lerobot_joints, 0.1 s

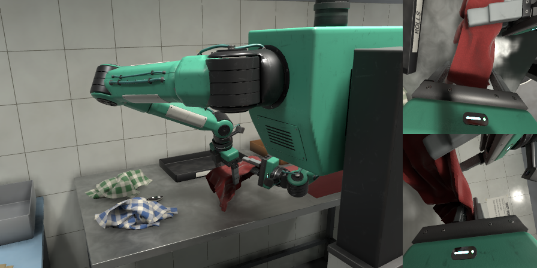R joints 49 37 -118 113 -71 -83 25, 462 -72 117, 91 38 16, -16 -2 99, 17. L joints 86 25 -118 118 57 -55 18, 451 19 96, 18 -24 -95, -98 -7 -17, 94. Torso joints 782. Base. Camera -508 642 567, 85 -46 -27, -48 -87 -3
{"right_j1.pos": 49.2, "right_j2.pos": 36.5, "right_j3.pos": -117.6, "right_j4.pos": 113.3, "right_j5.pos": -70.9, "right_j6.pos": -82.7, "right_j7.pos": 24.8, "right_grip.pos": 16, "left_j1.pos": 86.3, "left_j2.pos": 25.2, "left_j3.pos": -117.8, "left_j4.pos": 118.4, "left_j5.pos": 56.5, "left_j6.pos": -54.8, "left_j7.pos": 18.3, "left_grip.pos": 85, "t1.pos": 782.4, "forward.pos": 0.0, "left.pos": 0.0, "turn_left.pos": 0.0}

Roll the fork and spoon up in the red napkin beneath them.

{"right_j1.pos": 49.2, "right_j2.pos": 36.5, "right_j3.pos": -117.6, "right_j4.pos": 113.3, "right_j5.pos": -70.9, "right_j6.pos": -82.8, "right_j7.pos": 24.8, "right_grip.pos": 12, "left_j1.pos": 86.3, "left_j2.pos": 25.1, "left_j3.pos": -117.8, "left_j4.pos": 118.5, "left_j5.pos": 56.6, "left_j6.pos": -54.9, "left_j7.pos": 18.4, "left_grip.pos": 79, "t1.pos": 782.5, "forward.pos": 0.0, "left.pos": 0.0, "turn_left.pos": 0.0}
